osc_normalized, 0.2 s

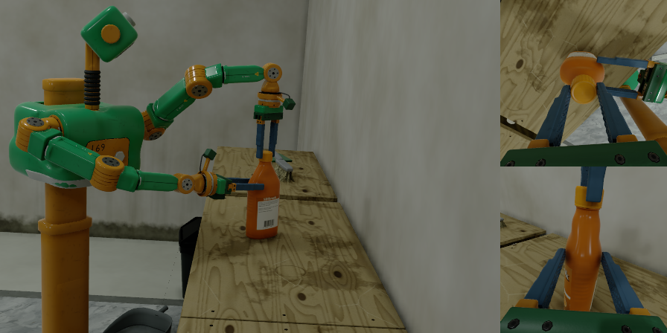R 359 333 999, 20 97 -10, 98 -20 1, 55. L 365 370 1086, 0 -1 -100, -1 -100 1, 39. Camera 1542 -920 1446, -67 70 -22, 71 70 6

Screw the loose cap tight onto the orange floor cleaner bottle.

[-0.002, -0.001, -0.002, 0.000, 0.000, 0.000, -0.25, 0.000, -0.002, 0.001, 0.000, 0.000, 0.000, 0.28]
